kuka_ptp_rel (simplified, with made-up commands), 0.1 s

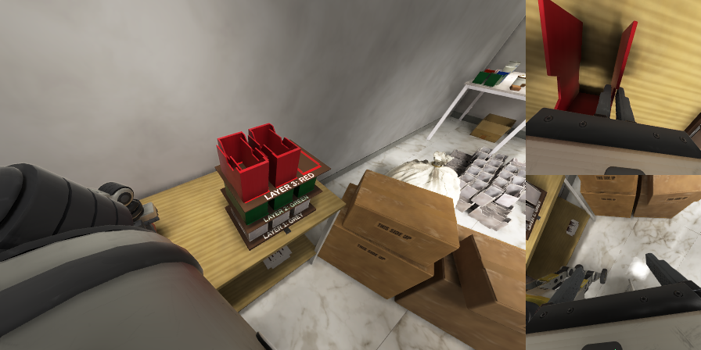R joints 114 115 -86 141 -79 91 -172, 267 -362 405, 37 14 -92, 36 -93 0, 110. L joints 109 131 -141 101 68 -58 53, 104 548 76, 0 0 -100, 94 -34 0, 10. Torso joints 484. Base. Head 38 43. Camera 105 51 642, 58 45 -68, 62 -79 0

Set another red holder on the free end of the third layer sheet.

L: GRIP(0.1)
